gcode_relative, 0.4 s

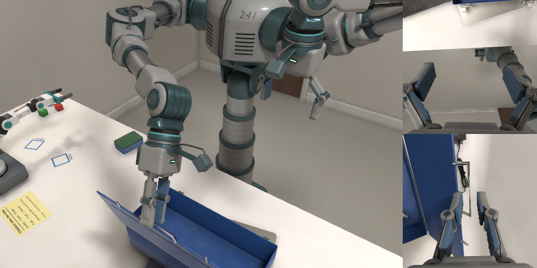R 610 215 302, 54 27 -80, 81 8 58, 21. L 322 319 447, 0 0 -100, 0 -100 0, 96. Camera 838 530 795, -60 -51 -62, -65 76 0

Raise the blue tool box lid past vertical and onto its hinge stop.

T1 G91 G1 X-22.5 Y-8.6 Z25.8 A0.0 B0.0 C0.0 S64.1
